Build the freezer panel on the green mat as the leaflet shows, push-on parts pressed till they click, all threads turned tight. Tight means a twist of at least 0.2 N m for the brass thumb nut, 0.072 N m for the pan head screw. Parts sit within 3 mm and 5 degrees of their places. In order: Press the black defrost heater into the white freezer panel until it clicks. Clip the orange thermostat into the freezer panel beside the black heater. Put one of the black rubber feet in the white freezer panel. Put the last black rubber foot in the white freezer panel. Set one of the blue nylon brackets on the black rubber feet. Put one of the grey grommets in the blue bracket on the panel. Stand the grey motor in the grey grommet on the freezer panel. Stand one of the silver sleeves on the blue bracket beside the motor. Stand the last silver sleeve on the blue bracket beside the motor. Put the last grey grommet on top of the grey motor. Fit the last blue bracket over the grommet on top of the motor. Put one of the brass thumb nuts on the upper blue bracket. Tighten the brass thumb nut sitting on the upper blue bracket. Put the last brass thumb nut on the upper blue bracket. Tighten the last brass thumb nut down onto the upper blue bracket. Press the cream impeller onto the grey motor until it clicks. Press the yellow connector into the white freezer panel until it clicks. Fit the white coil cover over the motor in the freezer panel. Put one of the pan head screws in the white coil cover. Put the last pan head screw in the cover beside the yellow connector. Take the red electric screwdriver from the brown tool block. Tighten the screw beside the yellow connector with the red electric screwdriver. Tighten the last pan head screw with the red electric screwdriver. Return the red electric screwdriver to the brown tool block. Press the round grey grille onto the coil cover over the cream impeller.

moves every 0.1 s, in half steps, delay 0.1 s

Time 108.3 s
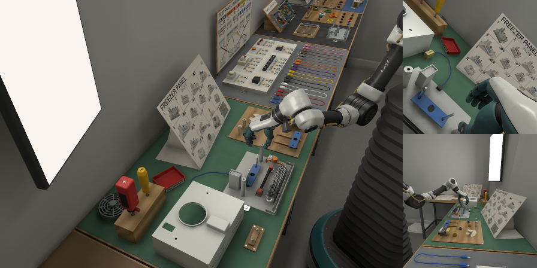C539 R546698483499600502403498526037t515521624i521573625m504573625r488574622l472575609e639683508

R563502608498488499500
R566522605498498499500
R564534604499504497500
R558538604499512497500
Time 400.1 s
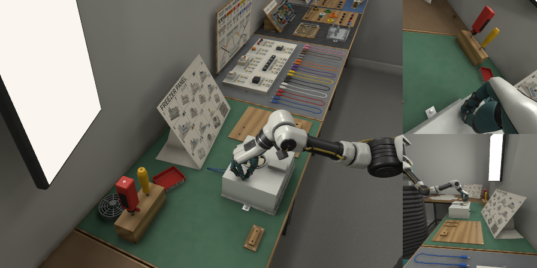C539 R529703443500600500400500495000t515538625i524551626m507556626r490541563l479540557e629673429

Rt500502500i500499500m500498500
Rt500501500i500501500m500499500
Rt500498500i500502500m500502500
Rt500496500i500506501m500505500
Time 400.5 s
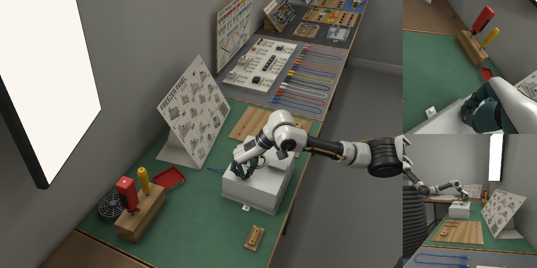C539 R529703443500600500400500495001t515537625i523549625m507556626r490541563l479540557e629673429

Rt500491499i500516500m500510499r500500501l500500501
Ri502518499m500507499r500500502
Rt500497499i501514498m500503499l500500502
Ri500504499r500500502
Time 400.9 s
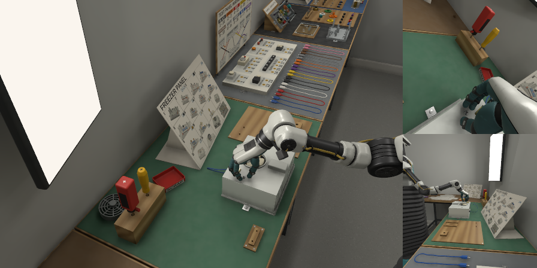C539 R529703443500600500400500495021t515529624i524565625m507564625r490541564l479540558e629673429

Ri500498501
Rl500499501
R502486498
R502468498
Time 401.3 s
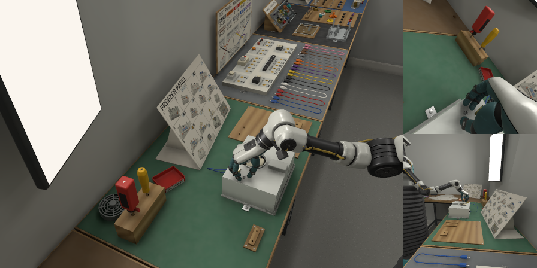C539 R529703443500600500400500495018t515530624i524563626m507563625r490541566l478539560e628673429

R502460498
hold
R504490497
hold
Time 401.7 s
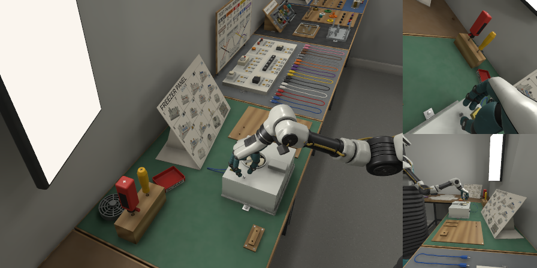C539 R529698443500600500400500495018t515530624i524563626m507563625r490541566l478539560e628672430

hold
Rt500499501i500502501
Rt500490502i500512502m500506502r500500504l501500501
Rt500475502i499527502m499521503r499501526l502497513
Rt500464500i498535499m498534502r498527551l499509538
Rt500467497i497528497m498535499r495553551l495542547
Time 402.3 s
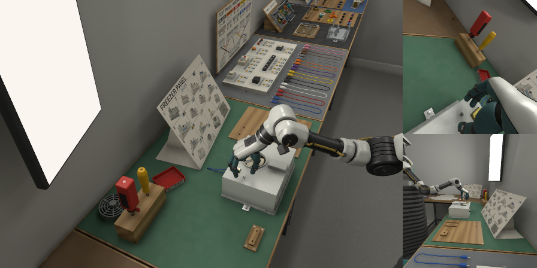C539 R529698443500600500400500495063t515508626i523589628m506583628r489542593l480536575e628672430

Ri498517496m498524497r499564529l491566528
Rr500538507l494556505
Rr501518498l499526494
Rr500507498l501507497
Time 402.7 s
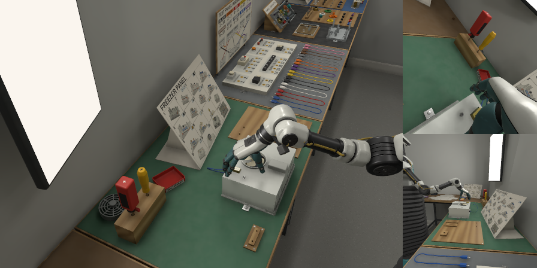C539 R529698443500600500400500495096t515488623i521605624m504606625r488601623l472601604e628672430

R502488498t500511501i500488501m500488500r500492499l500494503
R502474498l500495503
R502468500t500515501i500487500m500488500r500489500l500492504
Rm500494500l500494503
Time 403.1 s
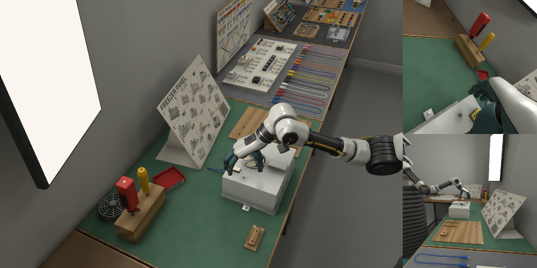C539 R529695443500600500400500495079t515500624i521592626m504595625r488594622l472595607e627671430

Rt500514501i499494501m500496500r500494500l500495502
R502496498t500504500i500496500m500496500r500496500
Rm500495500r500496500l500497501
Rt501508499i500497500m500497500r500498500
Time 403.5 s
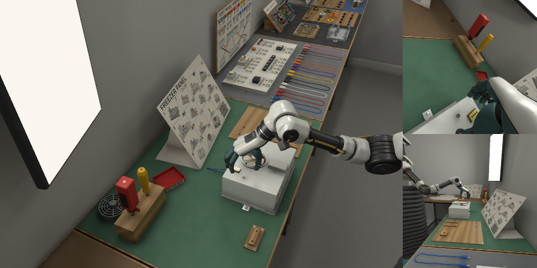C539 R529694443500600500400500495065t515508625i521586626m504589625r488589622l472590609e627671431

Rt500499500i500500499r500499500l500499500 B502500500
Rt500498500i500501500m500499500r500499500 B507499500
Ri500501500 B515498500
B522496500
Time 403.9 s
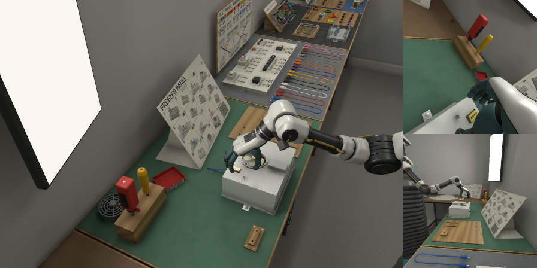C539 R527694443500600500400500495064t515508625i521587625m504587625r488587622l472589609e624671431

Rm500499500 B528495500
B534495500
B539494500
B543493501
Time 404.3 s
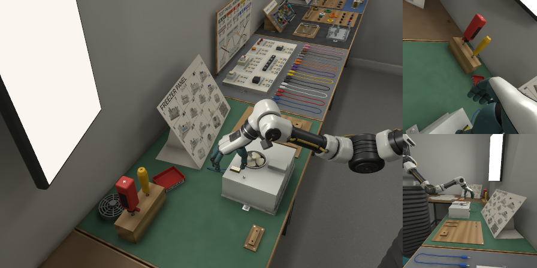C539 R513694445500600500400500495064t515507625i521586626m504586625r488587622l472589609e611671432

B547493501
B549493500
B550492500
B550492500
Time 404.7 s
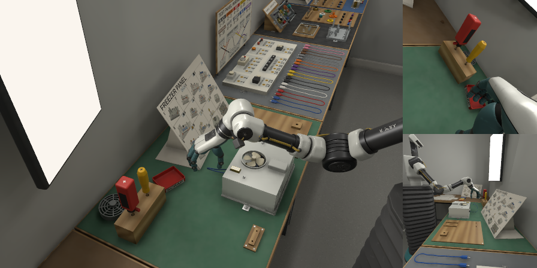C539 R493694447500600500400500495064t515507625i521586626m504586625r488587622l472589609e591671434

B548493501
B546493500
B543493500
B538494500
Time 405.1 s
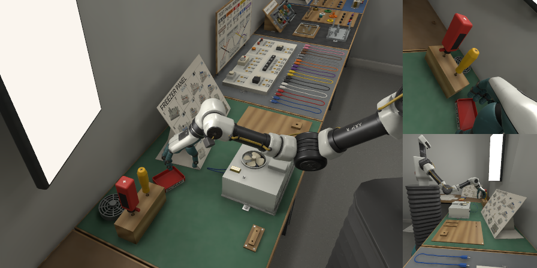C539 R473695448500600500400500495064t515507625i521586626m504586625r488587622l472589609e572671436

B533495501
B527496501
B521497500
B514498500
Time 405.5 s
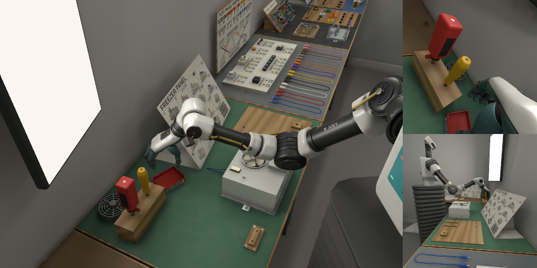C539 R461695449500600500400500494064t515507625i521586626m504586625r488587622l472589609e560671437

hold
hold
hold
hold
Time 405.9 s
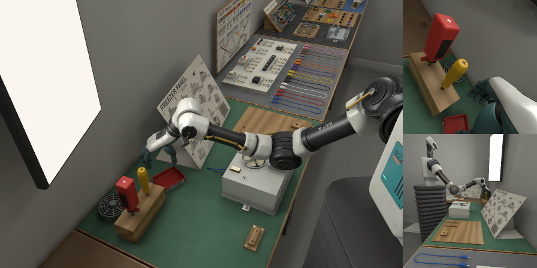C539 R461694449500600500400500494064t515507625i521586626m504586625r488587622l472589609e559671438

hold
hold
hold
hold
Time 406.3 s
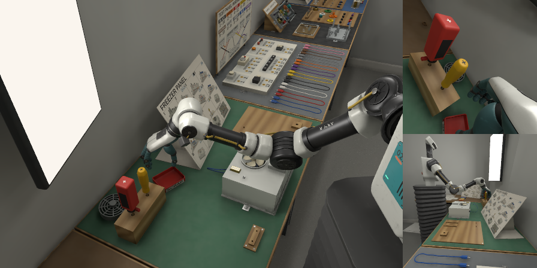C539 R460695450500600500400500494064t515507625i521586626m504586625r488587622l472589609e558671437

hold
R500466490500504500500
R494436479500508500500
R482408457500516502500
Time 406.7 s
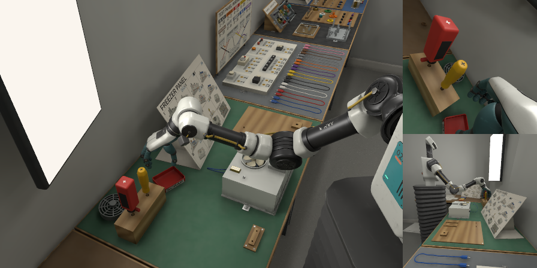C539 R460690448500600499400500497064t515507625i521586626m504586625r488587622l472589609e556670436

R475406440500524500500
R467406423500530500500
R462412414502534500500
R453426409502530500500
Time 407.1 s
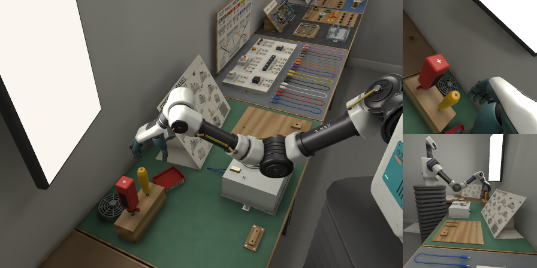C539 R453673435500600499401500515064t515507625i521586626m504586625r488587622l472589609e545665420

R444442407502526500500
R441462401502524500500
R445480398502524500500
R460506414500518500500
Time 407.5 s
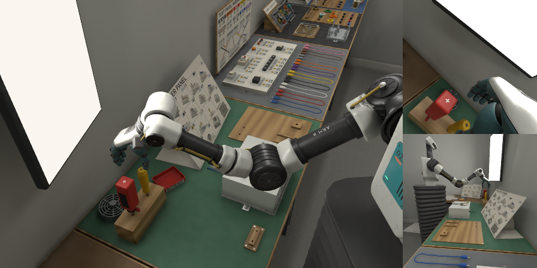C539 R442665417500600500405500532064t515507625i521586626m504586625r488587622l472589609e536653402

R475524442500512500500
R491524471500506502500
hold
hold
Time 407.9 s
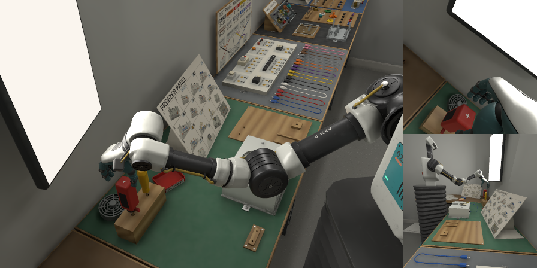C539 R439669409500600500407500537064t515507625i521586626m504586625r488587622l472589609e535651396

hold
R502496498
R500506498500502500500
R500526500500504500500
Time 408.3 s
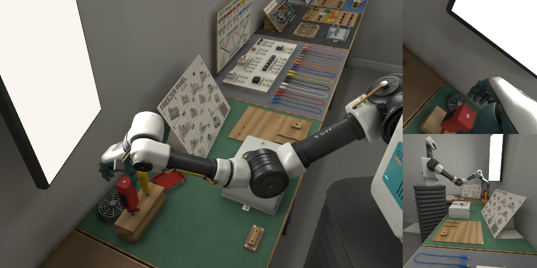C539 R439669410500600500407500537064t515507625i521586626m504586625r488587622l472589609e535651396

R501544504500506500500
R501554506500506500500
R499552506500506500500
R500550502500504500500
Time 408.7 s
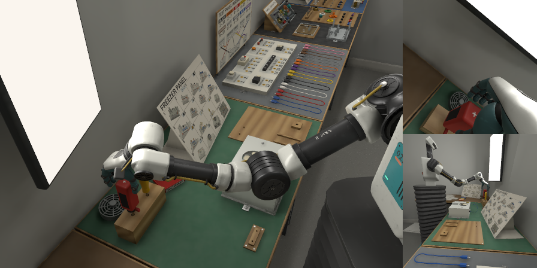C539 R438679411500600500409500541064t515507625i521586626m504586625r488587622l472589609e537654397

R500542500
R502532498
R504518499
R504506497
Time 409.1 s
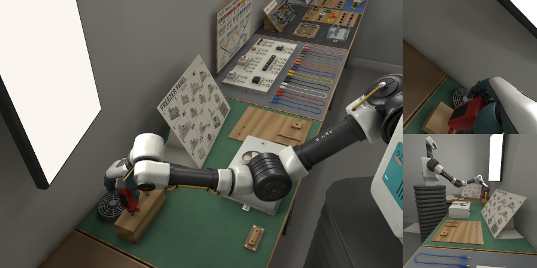C539 R438686411500600500409500541064t515507625i521586626m504586625r488587622l472589609e538656397

hold
R502496498
hold
Rt500504500i500496500m500495500r500495500l500494500
hold
Ri500495500m500495500r500495500l500495500
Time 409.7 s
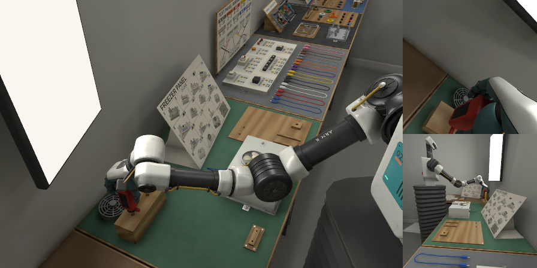C539 R438687411500600500409500541060t515509625i521584626m504584625r488585622l472586609e538656397

Rt500504500i500495500m500495500r500495500l500495500
Rt500504500i500495500m500495500r500495500l500494500
Ri500495500m500495500r500495500
Rt500504500i500495500m500495500r500495500l500495500
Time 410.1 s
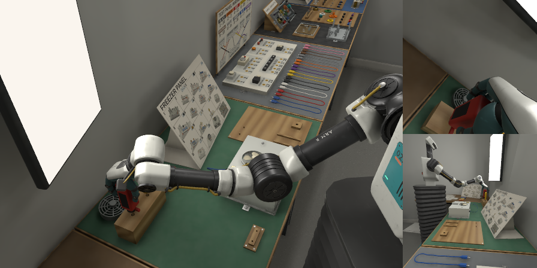C539 R438686411500600500409500541050t515514625i521578626m504578625r488579622l472579609e538656397

Rt500504500i500495500m500495500r500495500l500494500
Rt500504500i500494500m500495500r500494500l500494500
Rt500505500i500494500m500495500r500494500l500495500
Rt500501500i500494500m500499500r500494500l500495500
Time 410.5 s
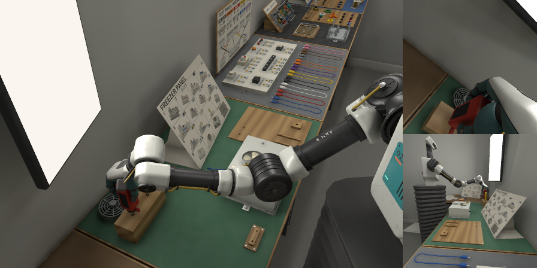C539 R438686411500600500409500541040t515517625i521572626m504572626r488572622l472572609e538656397

Rt501519496i500491498m500496498r500496499l500497500
Rt503538487i499482494m500491496r500495498
Rt505552476i499475490m500487495r500493498
Rt505549478
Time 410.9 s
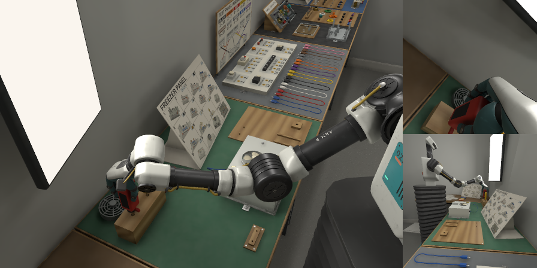C539 R438687411500600500409500541036t516520624i521571625m504571625r487570622l472568609e538656397

Rt504549477i500471489m501484495l500498500
Rt504548478i500470489
hold
Rt503548477
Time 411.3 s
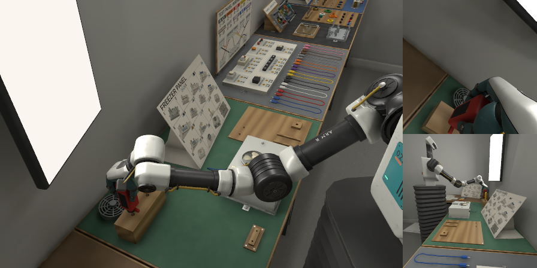C539 R438687411500600500409500541035t517521624i522571625m504571625r487570622l472567609e538656397

hold
R502476498
R502440498
R508398499
R518374499500498500500
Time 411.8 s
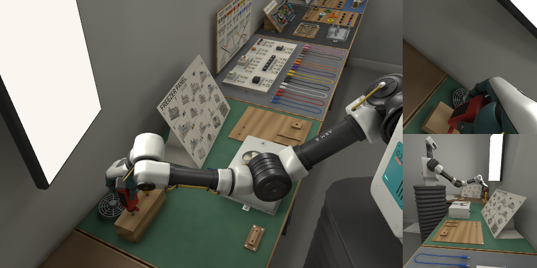C539 R438681411500600500409500541035t517521624i522571625m505571625r487570622l472567609e537654397

R545384502500492500500
R576414506500484500500t502548477r501492498
R599446510500480500500
R602456512500480500500
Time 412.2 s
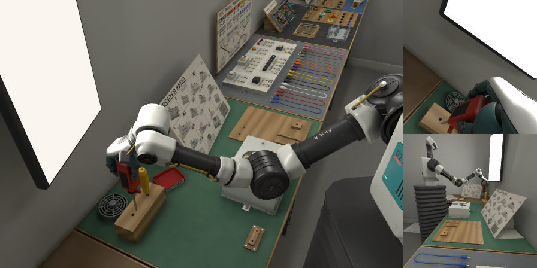C539 R447662412500600500407500535035t517521624i522571625m505571625r487570622l472567609e539657397

R585460509500482498500
R554472504
hold
hold
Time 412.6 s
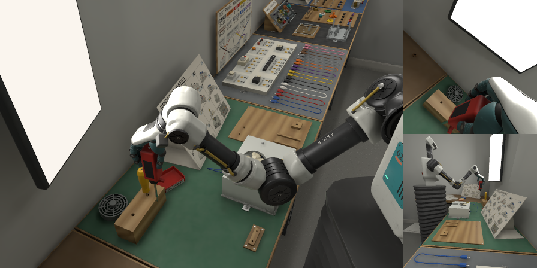C539 R461656414499600500404499526035t517521624i522571625m505571625r488570622l472567609e542661398

hold
Rt501548477
B496500496
B484502485
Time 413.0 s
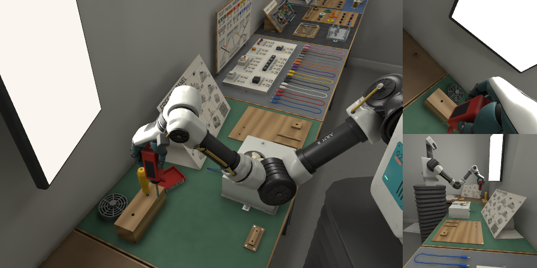C539 R461657414500600500404500526035t516521624i522571625m505571625r488570622l472567609e542661398

B468504470
B454506457
B445508449
B441509445
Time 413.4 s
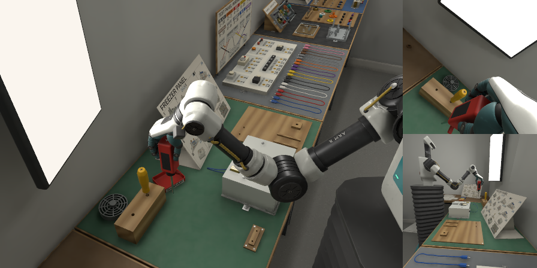C539 R480657426500600500406500535035t516521624i522571625m505571625r488570622l472567609e563662404

B441508445
B449507451
B459506461
B475504476
